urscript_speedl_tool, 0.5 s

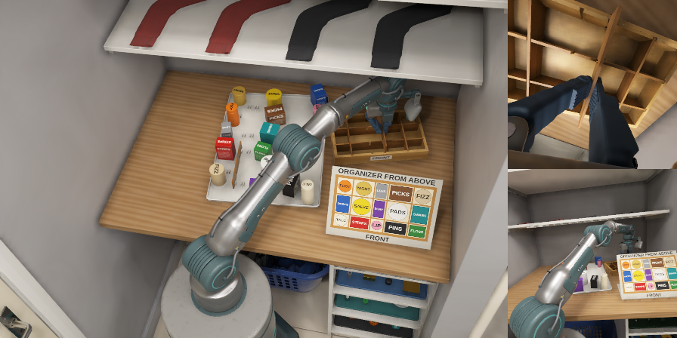R 299 1461 1253, 1 100 6, 100 -1 3, 3. Base. Camera 1526, -7 79 61, 100 9 0

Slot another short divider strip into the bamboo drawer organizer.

speedl(in_tool([-0.004, 0.000, 0.018, 0.00, -0.07, 0.01]), a=5)
rq_move(255)
set_base([0.000, 0.000, 0.000])
